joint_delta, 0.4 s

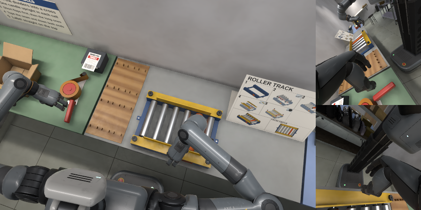R joints 24 88 -28 140 123 -89 -94, 290 -225 184, -1 0 -100, -88 48 1, 38, tips 17 20 124, 26 74 125, 6 75 124, -13 41 66. L joints -14 83 17 114 121 -84 -73, 400 381 211, 1 1 -100, 0 100 1, 43, tips 17 -17 124, 26 -76 125, 6 -76 125, -13 -40 66. Torso joints 695. Base. Camera 121 -177 1221, 35 8 -93, 21 -98 -1

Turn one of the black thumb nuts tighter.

R664234331434382415590501t500500500i500499500m500499500r500500500 L496500507502502497502499t500500500i500500500m500500500r500500500 T497 B500500500
